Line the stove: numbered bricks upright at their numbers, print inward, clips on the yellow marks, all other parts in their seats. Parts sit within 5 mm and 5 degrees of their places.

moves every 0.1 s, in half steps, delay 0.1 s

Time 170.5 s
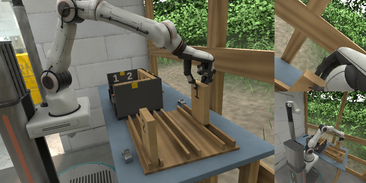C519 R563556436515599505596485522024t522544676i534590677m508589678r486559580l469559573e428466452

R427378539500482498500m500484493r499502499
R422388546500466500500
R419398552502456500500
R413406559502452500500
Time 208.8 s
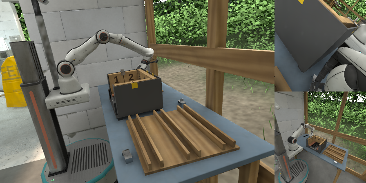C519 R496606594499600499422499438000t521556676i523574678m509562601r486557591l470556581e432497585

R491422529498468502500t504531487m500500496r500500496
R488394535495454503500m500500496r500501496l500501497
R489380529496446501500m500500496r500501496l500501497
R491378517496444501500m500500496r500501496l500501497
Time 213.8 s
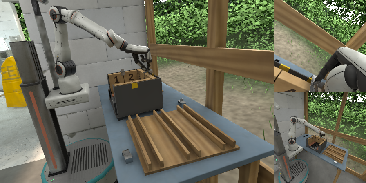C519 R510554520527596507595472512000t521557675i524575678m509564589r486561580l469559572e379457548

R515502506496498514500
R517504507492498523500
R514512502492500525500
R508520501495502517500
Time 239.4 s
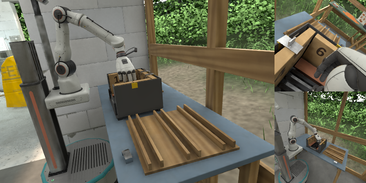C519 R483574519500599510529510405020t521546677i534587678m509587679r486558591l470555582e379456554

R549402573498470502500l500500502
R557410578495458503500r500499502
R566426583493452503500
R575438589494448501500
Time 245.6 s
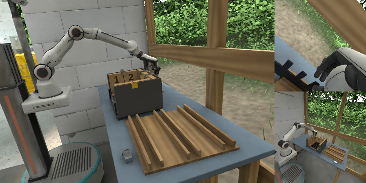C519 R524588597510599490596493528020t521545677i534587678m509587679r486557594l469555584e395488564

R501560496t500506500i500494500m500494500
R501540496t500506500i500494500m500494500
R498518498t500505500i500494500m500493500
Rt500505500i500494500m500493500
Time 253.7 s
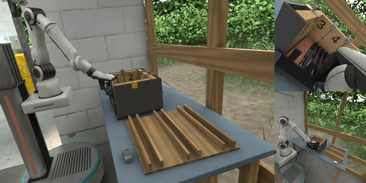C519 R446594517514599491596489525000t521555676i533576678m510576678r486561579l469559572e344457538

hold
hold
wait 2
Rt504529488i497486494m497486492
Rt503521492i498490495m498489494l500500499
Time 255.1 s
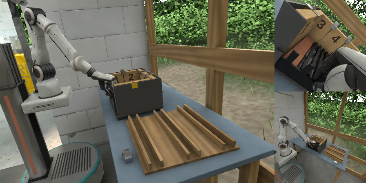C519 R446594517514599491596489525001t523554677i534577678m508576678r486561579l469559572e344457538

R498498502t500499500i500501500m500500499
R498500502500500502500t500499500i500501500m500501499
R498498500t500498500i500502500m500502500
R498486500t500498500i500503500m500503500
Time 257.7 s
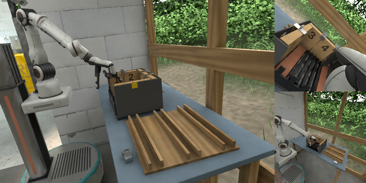C519 R445571517513599491596489525095t522485675i522643678m509561609r486557594l470555584e327455546

hold
hold
R503478478500508500500t499512502i499498500
R507454453502518500500t499518502i499492500
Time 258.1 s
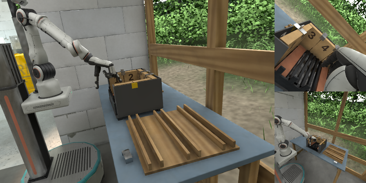C519 R446569515513599491597490523093t522487675i522640679m509562606r486557594l470555584e327455546

R512440421502528502500t500517501i500493499
R518442398501536504500t500512500i500494498
R525454382503540505500t500512500i500493499
R527470377504542503500t500514500i500488500
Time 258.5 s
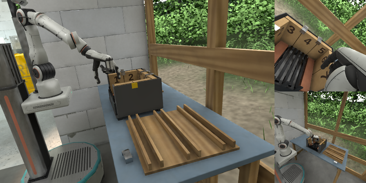C519 R449557494508599491600491498067t521508677i521630678m509562606r486557594l470555584e330455545

R530490373502544502500t500512500i500487500
R530504373500546502500t500510500i500487500
R532518371502548502500t500509500i500488500
R534528376502550502500t500509500i500488500
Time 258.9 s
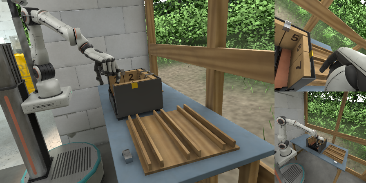C519 R455558467503600493593495464044t521522677i521613678m509562606r486557594l470555584e343457535

R533536378500550500500t500509500i500488500
R533542378500550500500t500509500i500488500
R531546379500548500500t500509500i500488500
R529552381500546500500t500510500i500488500
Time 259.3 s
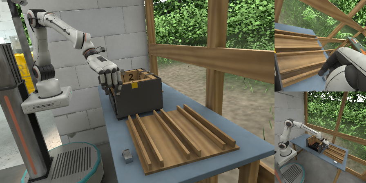C519 R462567440500600497574498433025t521533677i522597678m509562606r486557594l470555584e360464521

R529556383498546498500t500511500i500488500
R529558383498544498500t500511500i500495500
R528562385498542498500t500504500i500496500
R526566389498538498500t500504500
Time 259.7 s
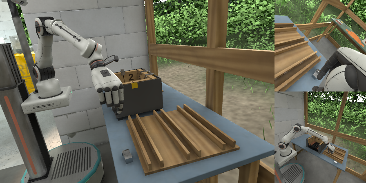C519 R469579415499600500548500412008t521546677i522588678m509562606r486557594l470555584e375480505

R523568392498528498500t500505498i501492498m499500499r500500499l500500499
R522566400498518498500t500502500i500499500m499500500r499500500l500500501
R519556418496510499500r500500501l500500501
R513542441r500500501
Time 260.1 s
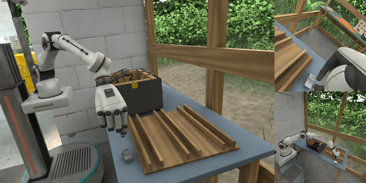C519 R473593393499600502533502406004t521548676i522584678m508562605r486557594l470555585e385502491

R507522471
R502508490496500497500
hold
hold
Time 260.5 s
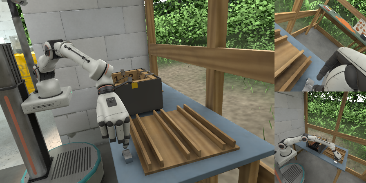C519 R474596389500600500533500406005t521547677i522585678m508562606r486557594l470555585e386507489

hold
hold
R497498504
hold
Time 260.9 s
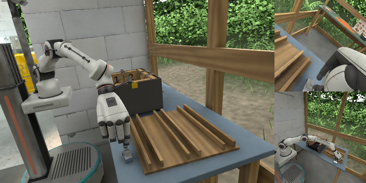C519 R475596389500600500533499406005t521547677i522585678m508562606r486557594l470555585e386506489

hold
hold
R501514506
R505530509502500500500
R503540507
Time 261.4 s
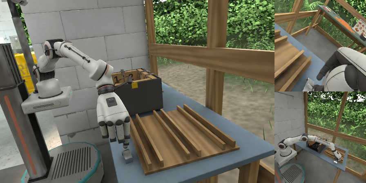C519 R475599390500600500533500406005t521547677i522585678m508562606r486557594l470555585e387508489

R500534502t500504500i500497500
R498528502t500506500i501495500
R498518502t500506500i501494500
R498508502t500505500i501494500
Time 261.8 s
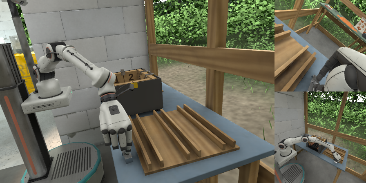C519 R475606390500600501533501406000t521552677i523581678m508562606r486557594l470555585e388511488

Rt500505500i500495500
Rt500505500i501494500
Rt500506498i501493498r500500499l500500499
Rt502518493i504481492m501500496r500500496l501501497
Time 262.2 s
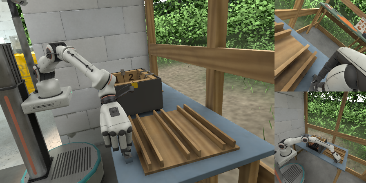C519 R475607390500600500533500406000t521555678i523577679m508562606r486557594l470555585e388511488

Rt503530486i505470485l501501496
Rt504534485i506467484m500500495r500500496l501501496
Ri505467484m500500495r500500496l501501496
Rr500500496
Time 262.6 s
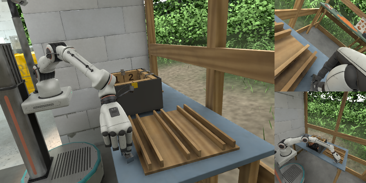C519 R475607390500600500533500406000t521557676i524576678m509562600r486557589l470557580e388511488

Rm500500496r500501496l500501497
R498496502m500500496r500501496l500500497
Rm500500496r500501496l500501497
Rm500500496r500501496l500501497
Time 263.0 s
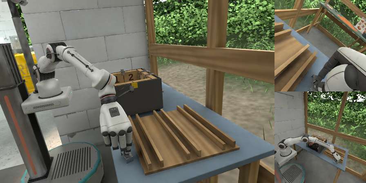C519 R475607390500600500533500406000t520557676i523576678m509562595r486558584l470558576e388511488

R498496500t506533486m500500496l500501497
Rm500501496r499502498
R498496502
R498488510
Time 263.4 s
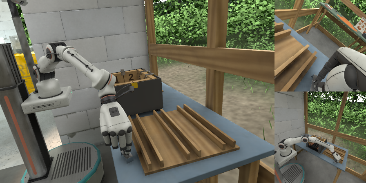C519 R475607390500600500533500406000t521557676i523576678m509563590r486559581l469559573e388511488

R497472522m500501499r500502498l500501499
R497448544
R497426568
R501412585
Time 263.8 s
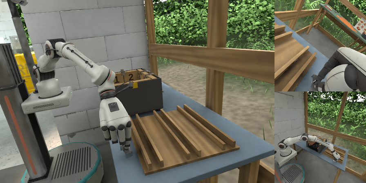C519 R475600397501600500533500406000t521558676i523576678m509564589r486561579l469560572e386499494

R502412591
R503416596
R503420596
R507422598
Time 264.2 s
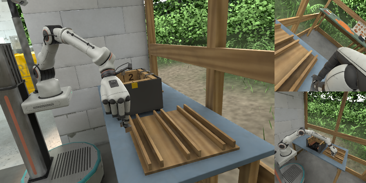C519 R476581416501600499533499406000t521558676i523576678m509564589r486561579l469560572e380482507

R508426601
R510428603498502502500
R510430605490510496500
R511432609483518493500
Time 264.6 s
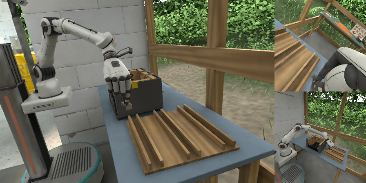C519 R479566438502600497532496405000t521558676i523576678m509564589r486561579l469560572e375472521

R511438613477524492500
R514442616479522495500
R514446616486512498500
R513456613
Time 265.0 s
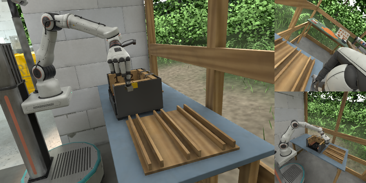C519 R482552461507598480516480403000t521558676i523576678m509564589r486561579l469560572e371467534

R512470617500502502500
R510488607
R505508582
R502514549
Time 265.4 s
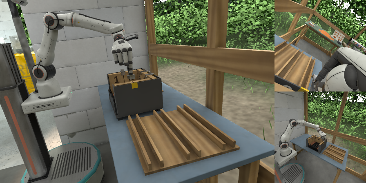C519 R485548484506597478515477404000t521558676i523576678m509564589r486561579l469560572e371466541

hold
hold
hold
R498498502t507533486
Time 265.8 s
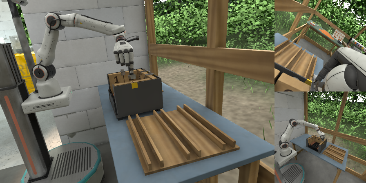C519 R485549488505598479515478404000t521558676i523576678m509564589r486561579l469560572e372466542

hold
R498500502
hold
hold
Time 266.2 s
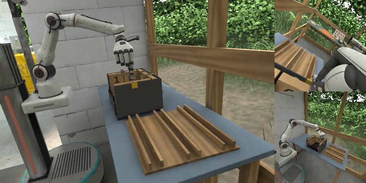C519 R485550489505598479515478404000t521557676i523576678m509564589r486561579l469560572e372466542

hold
R499508504496504499500
R503518507494508497500
R503520505
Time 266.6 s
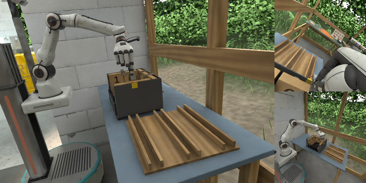C519 R485552489506597477512476404000t521558676i523576678m509564589r486561579l469560572e374467542

R500514500498502500500
R499508492500500500500
R500504486506500503500
R501504480517500505500
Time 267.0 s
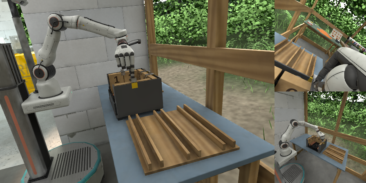C519 R486555488505597478511477403000t521557676i523576678m509564589r486561579l469560572e375468542

R503506480527500506500
R502516484525500506500
R501522492517500505500
R498514498
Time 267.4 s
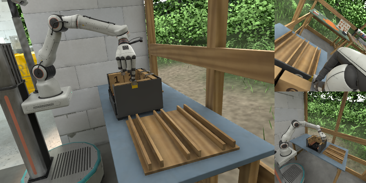C519 R487559485500600495512495401000t521558676i523576678m509564589r486561579l469560572e378471537

hold
R496500501
hold
Rt506525490i505475489
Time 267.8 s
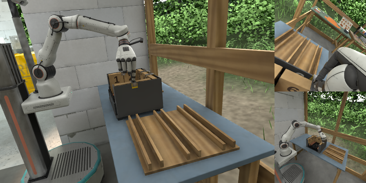C519 R487559485500600495512495401000t521558676i523576678m509564589r486561579l469560572e378471537

R498498500t502509497i502491497
Rt500499500i500501500
Rt500499500i500501500
R498496500t500498500i499501500
R498488502t501498500i500502500
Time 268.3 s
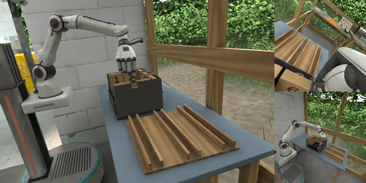C519 R487559485500600495512495401000t520555676i523578679m509564589r486561579l469560572e378471537

R498478502t501495500i500506500m500499502r500499502l500499502
R498466502t501493500i499508499m500500503l501496504
R498454500t500498500i499503500m500499507r500497509l500498506
R497430504t500495500i499505500m500498511r500498506l501498508
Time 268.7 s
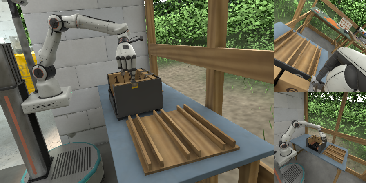C519 R487554486500600495512495401003t521549676i523584678m509564591r486560581l469557575e377470538

R494410509502500500500t500491500i499509500r500496506l501499506
R494416509506500499500t500485500i499514500m499502505r500498505l501499505
R493442505508500499500t500483500i499516500m499500503
R496472499506500501500t500485500i499514500m500500503r500500503l501500502
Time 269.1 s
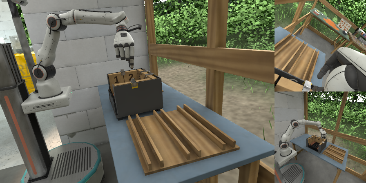C519 R486537487501600498512498401020t521538676i522596678m509563602r486556590l469556583e374468538

R498488500i500509500r500501502
Rm500499502r500501502
hold
hold
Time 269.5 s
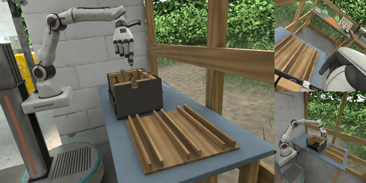C519 R486535487500600500512500401037t521526676i522607678m509562605r486557593l470556584e375468538

hold
R496498497
hold
R496498497
hold
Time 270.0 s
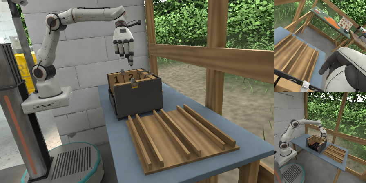C519 R486535487500600500512500401037t521526676i522607678m509561606r486557593l470556584e374468537

hold
hold
hold
hold
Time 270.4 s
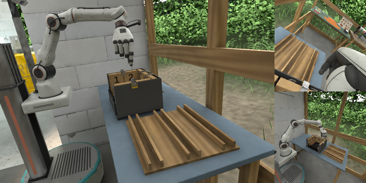C519 R486535487500600500512500401037t521526676i522607678m509561605r486557593l470556584e374468537

hold
hold
hold
hold
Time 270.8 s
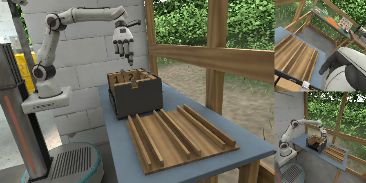C519 R486535487500600500512500401037t521526676i522607678m509561605r486557593l470556584e374468537

done
